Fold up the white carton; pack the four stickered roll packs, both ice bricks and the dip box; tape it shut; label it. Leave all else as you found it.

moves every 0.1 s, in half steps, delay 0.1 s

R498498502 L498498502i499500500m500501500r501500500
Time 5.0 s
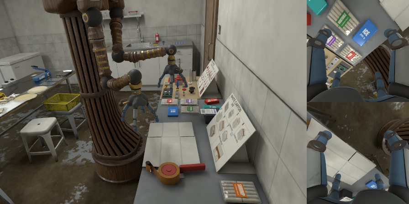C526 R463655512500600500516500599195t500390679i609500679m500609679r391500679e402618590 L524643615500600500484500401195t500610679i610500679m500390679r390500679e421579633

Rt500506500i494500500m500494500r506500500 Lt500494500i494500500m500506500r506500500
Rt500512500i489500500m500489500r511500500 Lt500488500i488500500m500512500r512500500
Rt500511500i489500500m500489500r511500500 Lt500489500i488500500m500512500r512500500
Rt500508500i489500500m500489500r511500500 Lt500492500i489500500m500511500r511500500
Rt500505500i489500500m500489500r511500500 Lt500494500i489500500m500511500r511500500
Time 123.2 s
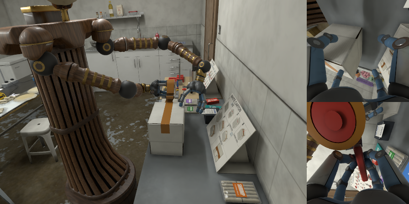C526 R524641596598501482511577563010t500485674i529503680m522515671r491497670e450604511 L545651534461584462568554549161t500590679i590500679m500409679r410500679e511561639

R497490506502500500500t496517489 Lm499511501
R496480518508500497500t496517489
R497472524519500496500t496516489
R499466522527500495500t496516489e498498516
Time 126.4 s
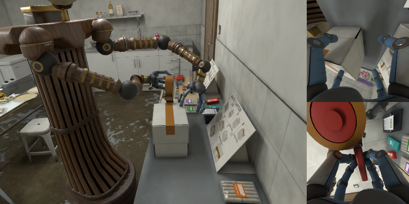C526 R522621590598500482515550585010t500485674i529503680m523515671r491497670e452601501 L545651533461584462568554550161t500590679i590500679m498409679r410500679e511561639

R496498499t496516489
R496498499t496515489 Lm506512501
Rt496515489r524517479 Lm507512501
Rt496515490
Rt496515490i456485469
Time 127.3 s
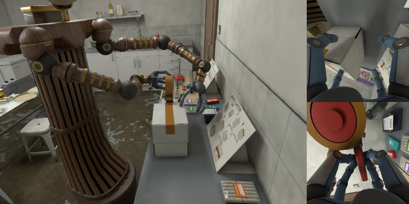C526 R521621590599501483515550586010t500485674i529503680m523515671r491497670e452601500 L545651533461584461567554550160t500590679i590500679m500410679r410500679e511561639

R466394455539488495500t496515490e504484426
R468394451541490493500t496515490m488470478e498490425 Lm505513502
R474410434543494494500t496515490e489502418
R481426417545496494500t496515490e478514408
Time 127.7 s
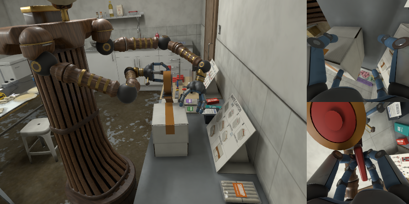C526 R515600581600502491508521597010t500485674i529503680m523515671r491497670e452599484 L545651533461584461567554550160t500590679i590500679m501410679r410500679e510561639

R486438403545498494500t496515490e466524403
R489444396543500494500t496515490i456486468e458526404
R490448394543502494500t496515490e453528409
R488448394543502496500t496515490e447530414 Lm504513502
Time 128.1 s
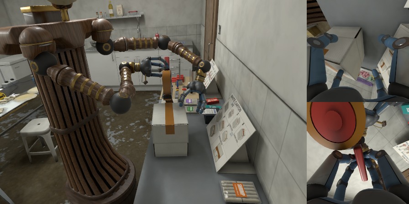C526 R512587561600501494506485599010t500485674i529503680m523514671r491497670e445604463 L545651533461584461567554550161t500590679i590500679m501410679r410500679e510561639

R488454394541502495500t496515490e438532415
R488460390537502495500t496515490e431530414
R489472384531500496500t496515490e419528407
R488484375525500497500t496515490e404526401
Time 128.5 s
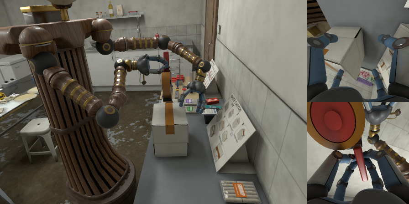C526 R510577536600501493506453588010t500485674i529503680m523514671r491497670e432611444 L545651533461584461567554550161t500590679i590500679m500410679r410500679e510561639

R486490373519502496500t496515490m487471479e396522404
R486494377516502498500t496515491e391516409 Lm504514501
R488494379516500498500t496515491e385512420
R488494379518500498500t496515490e380510430
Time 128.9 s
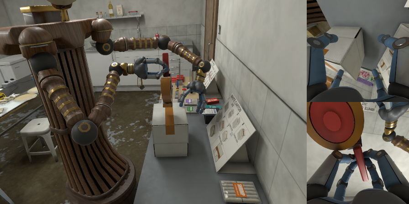C526 R508575509600500493505438578010t500485674i529503680m523514671r492497670e409616423 L545651533461584461567554550161t500590679i590500679m500410679r410500679e510561639

R485498385522500499500t496515490i455487468e378516446
R484504391527502497500t496515490r524516479e384522465
R483506397531508510500t496515490e421506471 L497494504
R483504399535512527500t496515490i455488468e462474467 L497482506
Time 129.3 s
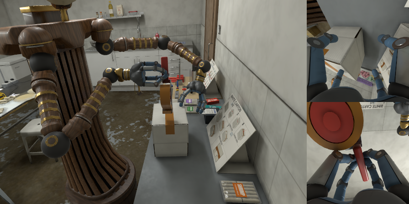C526 R506575483600500493505425566010t500485674i529502680m523514671r492497670e382621411 L545651533461584461567554550160t500590679i590500679m500411679r410500679e510561639

R485500401536518535500t500519486i456498469m477473481r521503484e493452461 L498470532
R489502402534522537500e509448465 L498458564500500500500t500499500i498500500m500505500r502500500
R499508403532524536500e521448475 L481454580497494506500t500493500i492500500m497496499r508500500
R512514405531526538500e535450480 L462460578496488514500t500488500i488500500m496494499r512500500
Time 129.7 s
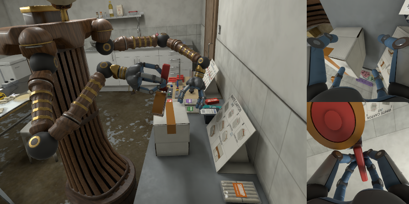C526 R503578460595526485530414541010t500484675i528503679m521514671r491496670e377613404 L545645540462584462568553550147t500590679i589500679m504423680r411500679e508556646

R530520411531530538500e554450487 L450464572493486519500t500488500i488500500m497494499r512500500
R547526415532534536500i457496470m480473481r522506483e569450495 L446464570491486521500t500492500i488500500m499496500r512500500
R557532423530536536500e578452504 L445466569491484521500t500495500i488500500r512500500e452506576
R560532427526536536500e585450513 L443468569493482523500t500495500i488500500m500499500r512500500e448508574
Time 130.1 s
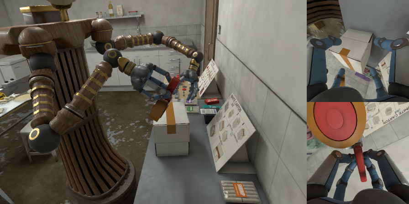C526 R509584439579556476559420510011t500484675i528503679m521514671r491495670e387603401 L535636556457578454556563554140t500576679i576500679m500417679r424500679e498555665

R562532429524538533500e588448520 L442482561490480529500t500494500i488500500r512500500e449524566
R562534429522542533500e590446524 L443500549488478533500t500492500i488500500r512500500e446544555
R559536433520540531500e587446530 L451518532488476533500t500489500i488500500r512500500e454558544
R556538439516538530500e580450535 L459530517488476531500t500488500i488500500r512500500
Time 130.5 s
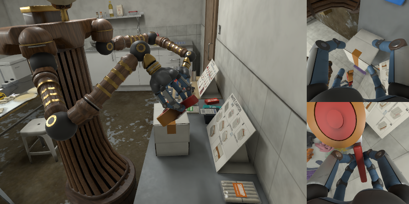C526 R523593422553579470576439476011t500484675i528503679m521514671r491495670e405592405 L523633569451565441533576556134t500569679i561500679m500416679r439500679e485558681

R547550448512540530500i457495470m481473481r522507483e581456543 L463538507488478529500t500488500i488500500r512500500e461582521
R537564461511540528500e578468551 L467544502490478529500t500488500i488500500r512500500e455602518
R528578473509542527500e575476558 L468548500490476529500t500487500i490500500r510500500
R516590488506544529500e572486568 L464550499488474531500t500487500i495500500r505500500
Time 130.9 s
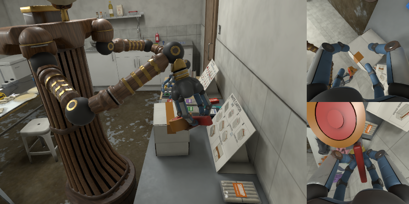C526 R533605411524591468576461447011t500484675i528503679m521514671r491495670e422583414 L515640571451548427504585553118t500553679i546500679m500416679r454500679e474576689

R506596501505542523500e560502566 L468542500488478527500t500497499i496500499m500505500r504500499
R499602508503536506500i457494471r522508483e527532544 L482522500494490513500t500490496i483500494m500522499r517500494
R497600506501526494500e503550525 Lt500497500i499500500m500503500r501500500
R496596503499514494500e495550520 Lm500502500
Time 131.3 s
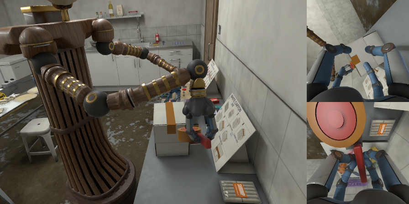C526 R535627410500595468560474424011t500484675i528503679m521514671r491495670e432584425 L510649571455533417481587545099t500542678i537500677m500423679r463500677e465589691

R496576503500504498500e498534516 Lm500502500
R497536504t499520486i457493471m482473481r522509483 Lm500512500
Lm500512500
Lm500512500
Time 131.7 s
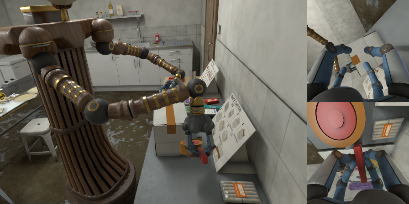C526 R535644410500594467554472421010t500484675i528503679m522514671r491495670e431593428 L510649570455533417481587545090t500540679i539500679m500430679r461500679e465589691

Lm500512500
R496496499506500501500 Lm500512500
Lm500512500
Rt499520486i457492471m483473481r522510483 L496498497m500512500
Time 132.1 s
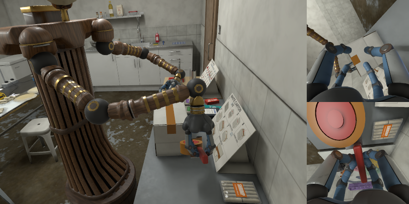C526 R535644411500595468554473421010t500484675i528503679m522514671r491496670e431592428 L510649571455533417481587545076t500540679i540500679m500445679r460500679e465589691

L496498497t500499500i499500500m500509500r501500500
Lt500488496i483500494m500515495r517500494
R496496499504500499500 Lt500500499i501500500m500503500r499500500
Lt500503501i504500501m500501501r496500501
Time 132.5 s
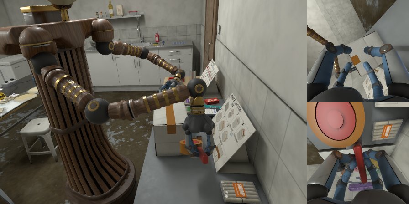C526 R535643411500595468554473420010t500484675i528503679m522514671r491496670e431592428 L510649570455533417481587545058t500537678i536500677m500459678r464500677e465589691

R496498499
R496528501t499520486i457491471r522511483
R497566504
R497586506
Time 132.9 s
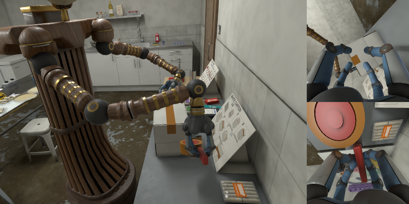C526 R535646411501595469554473420010t500484675i528503679m522514671r491496670e430594428 L509649570455533417481587545060t500540679i539500678m500460679r461500678e465589691

R497586506
R496574501504498501500
R496558497508498499500e502512512
R496542497508500499500t499520486m484473482r522512483e503504510
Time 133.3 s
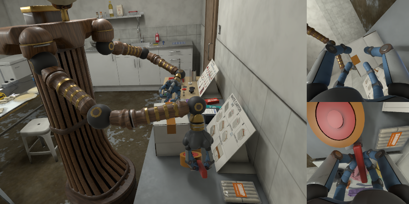C526 R535666412500595469555474420010t500484675i528503680m522514671r491496670e430602433 L510649570455533417481587545060t500540679i539500678m500460679r461500678e465589691

R494532497506500499500e505504511
R497530496512500500500e504502513
R497536490520500499500e513496512
R498542486524500499500t499520486i457490471m484473481r523512482e517488512 L498498498
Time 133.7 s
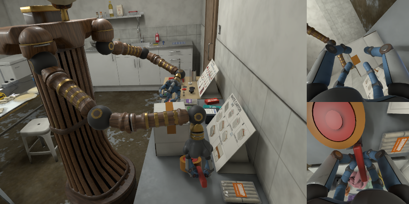C526 R535675411500597475554479419010t500484675i528503679m522514671r491496670e430604434 L509649570455533417481587545060t500540679i539500678m500460679r461500678e465589691

R496542481526500499500e526480518
R496540483524500501500t499520486e533472526
R496536485522500501500t499519487i458492471m487473481r522510482e544460536
R495524489t499509494i479496489m495487492r511504492e538462533
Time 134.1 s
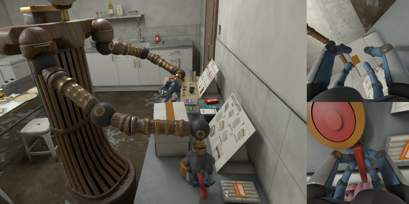C526 R535686408500600494554495416010t500484674i528503679m522514671r491496670e434601437 L510649570455533417481587546060t500540679i539500678m500460679r461500678e465589691

R495506493504500499500t500499500i499500500m499500500r500500501e523476521
R495496495i501500500m499501500r499500500
R493496495t500499500m499501500r498500500
R493496493t500499499i500500499m498502500r498501500
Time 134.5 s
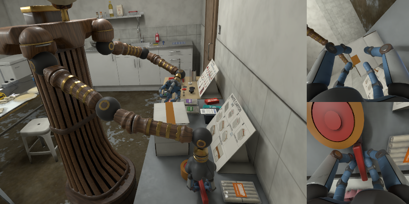C526 R536689406500600500554500416014t500482675i531503681m524516671r490496671e438597440 L510649570455533417481587545060t500540679i539500678m500460679r461500678e465589691

R493496491t500498499i501500499m498503500r497501500
R495496493t500488502i507498499m492514504r482502505
R495494495t500478502i513497498m485524506r475503506
R494488497t500477503i511498499m482523506r475503506
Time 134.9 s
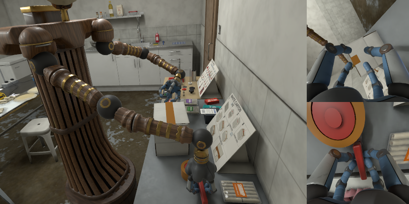C526 R536689404500600500554500416024t500477676i534503680m520521672r484497672e440594441 L510649570455533417481587545060t500540679i539500678m500460679r461500678e465589691

R492478497t500488502i505499500m488514504r484502504
R492462499t500498501m493505502r491501502
R492448499m496501501
R492430499t500501500m496500500r498500501
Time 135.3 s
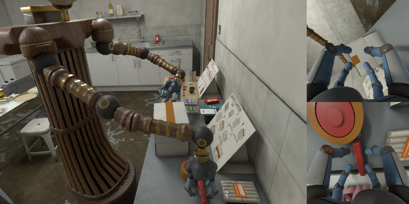C526 R536685404500600500554499416066t500456679i543501679m503543679r460500678e438595438 L510649570455533417481587545060t500540679i539500678m500460679r461500678e465589691

R494416501
R479432503502496500500t500501500i498500500m499498500r501500500
R455464504502492500500t500507498i490500497m500490497r509500497
R437486504502490502500t500502500i497500500m501498500r502500500e441536460
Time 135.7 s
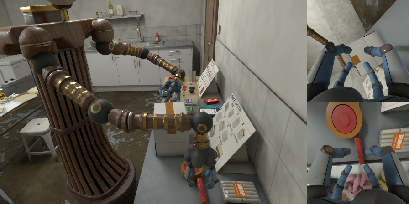C526 R534669404501600499555499417065t500458679i543500679m499542679r458500679e431596430 L510649570455533417481587545060t500540679i539500678m500460679r461500678e465589691

R431488505502488502500t500505498i492500497m501492497r508500497
R419486505504484499500t500498501i503500501m500503501r497500501
R404486508508482497500
R392484508513480494500r496500502
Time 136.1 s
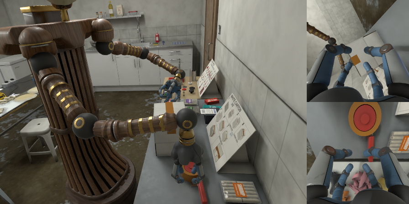C526 R519665405502600500563498423053t500462677i536500677m500536677r464500677e414607420 L510649570455533417481587545060t500540679i539500678m500460679r461500678e465589691

R386482509519478490500m500502501e392558476
R382482507524478487500e389556483
R380482506524478485500e393556498
R380482508524478485500e398556509
